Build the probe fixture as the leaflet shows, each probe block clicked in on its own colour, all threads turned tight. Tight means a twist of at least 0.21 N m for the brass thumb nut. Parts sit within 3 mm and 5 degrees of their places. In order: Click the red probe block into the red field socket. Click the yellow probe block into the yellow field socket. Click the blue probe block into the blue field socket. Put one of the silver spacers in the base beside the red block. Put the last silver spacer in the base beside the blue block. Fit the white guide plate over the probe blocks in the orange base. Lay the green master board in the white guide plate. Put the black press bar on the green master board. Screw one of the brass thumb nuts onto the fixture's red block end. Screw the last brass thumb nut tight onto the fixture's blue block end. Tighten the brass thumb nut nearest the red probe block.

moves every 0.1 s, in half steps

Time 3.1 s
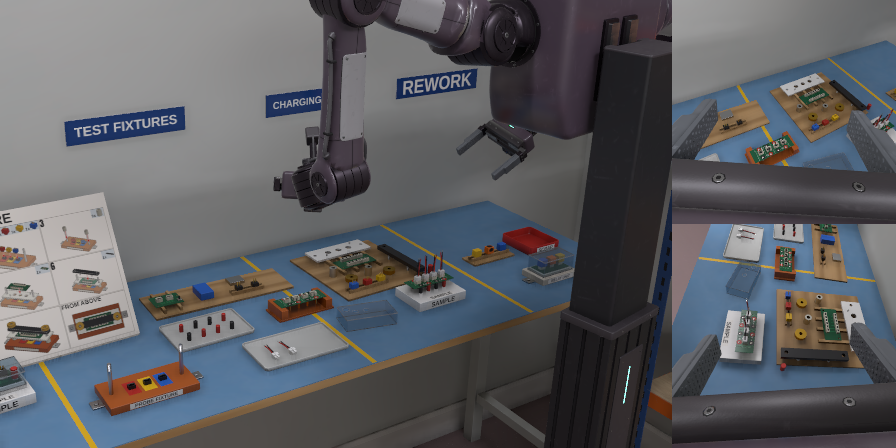C522 R584656738424552460443478579110e698576752 L493638646496535594600504502110e506539579

R502498499 L502498499
B501503500
B503511500
B506521500
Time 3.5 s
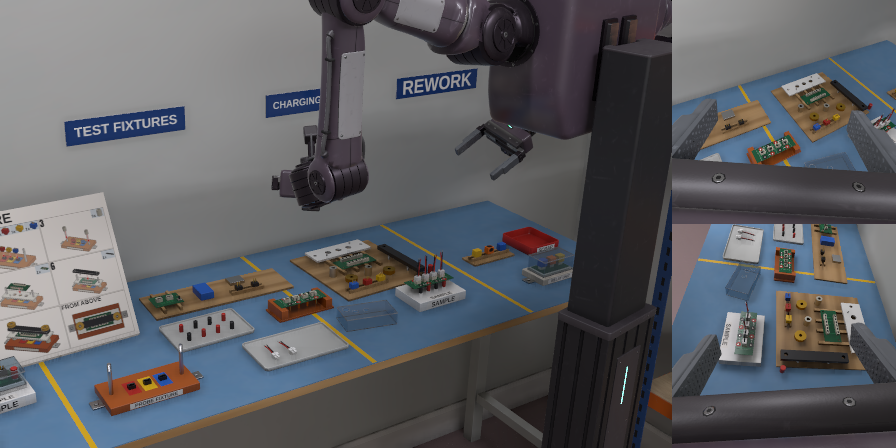C522 R582656737424551460443478579110e696575751 L491638645496535593600505502110e504539578

B508531500
B511540500
B513547500
B514552500
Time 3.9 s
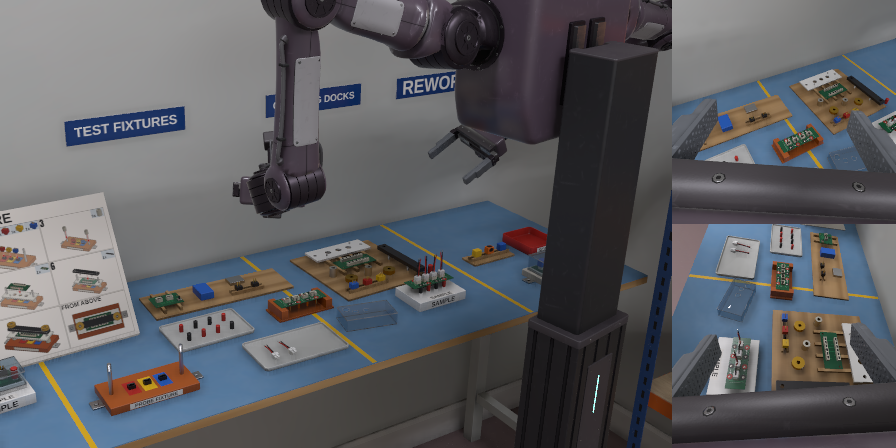C522 R563656728424552460443478579110e680576743 L472638636496535594600504502110e489539570

B515554500
B515555500
B515554500
B514552500
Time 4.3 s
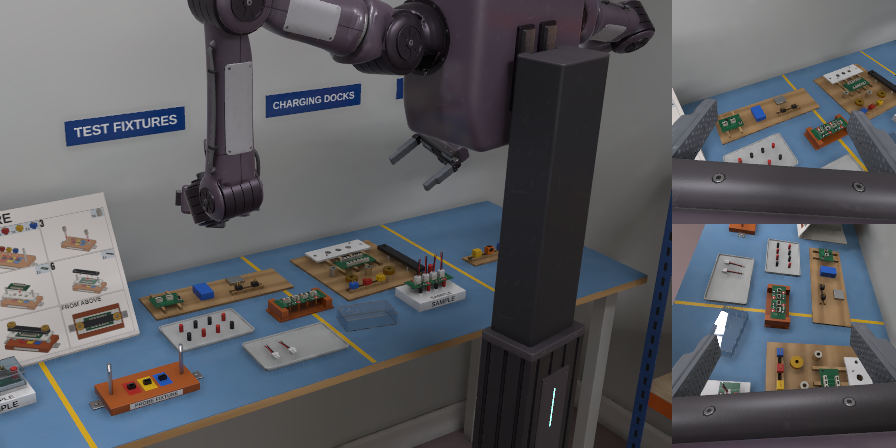C522 R541656716425552460443478579110e658575732 L450638625496535594600504502110e466539559

R504500499 B513547500
B510540500
B508531500
B506522500
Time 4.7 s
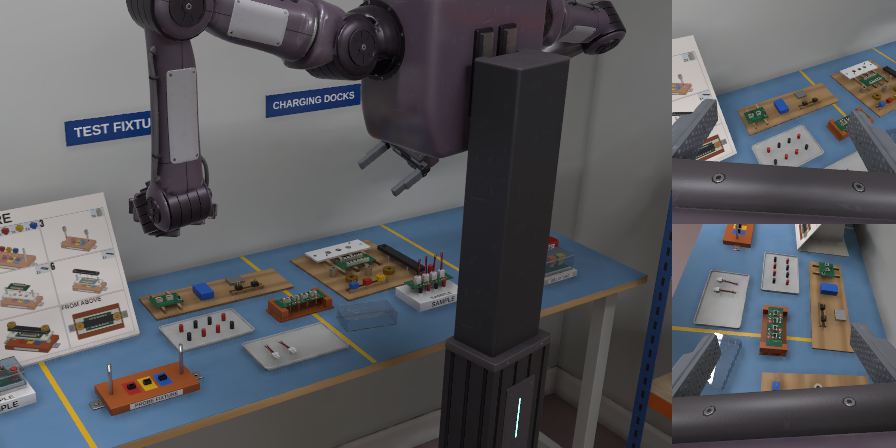C522 R525656708425552460443478579110e641575723 L434639616496535594600504502110e449539550

B504512500
B501503498
B499499491
B499500482
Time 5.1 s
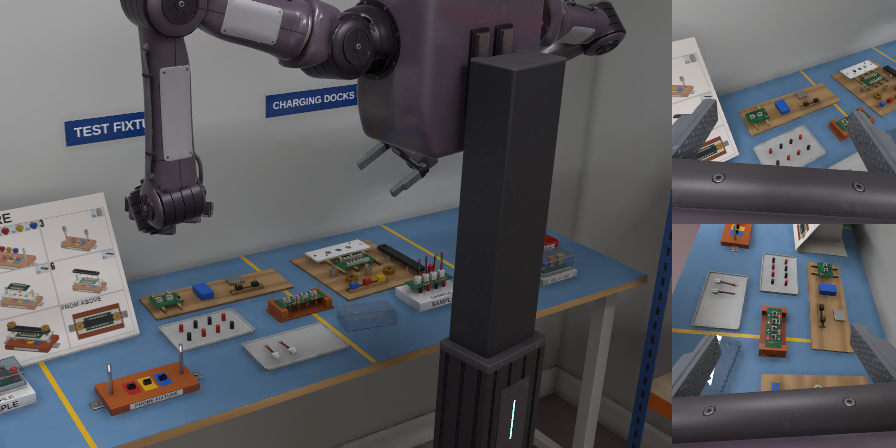C522 R526656708424552461444478580110e639575721 L434638618498535594600504501110e446539550

B499501472
B498501463
B497501454
B497502447
